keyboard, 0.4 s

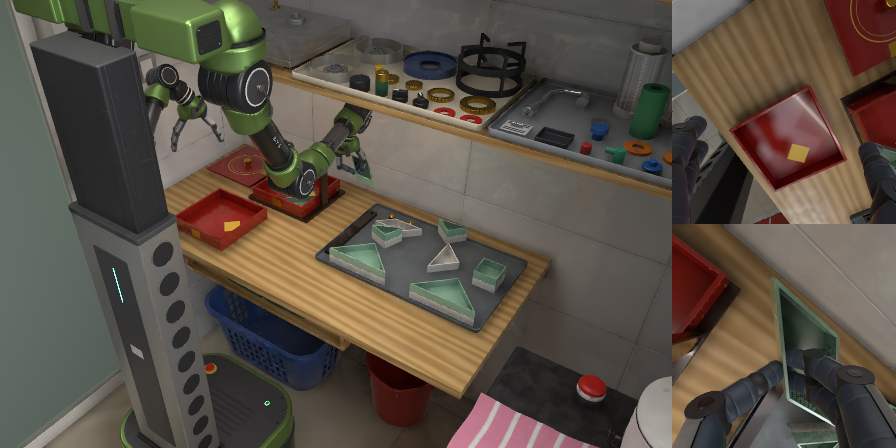R 55 1027 1705, 28 94 21, 95 -31 8, 0, tips 0 -7 144, 12 6 146, -12 6 146. L -446 932 1723, 0 100 0, 94 0 33, 126, tips 0 75 145, 12 -74 147, -12 -74 147. Base. Camera 1183, 0 59 81, 100 1 0

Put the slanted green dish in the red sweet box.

R> a21 r16 w43 i3 q32 l13
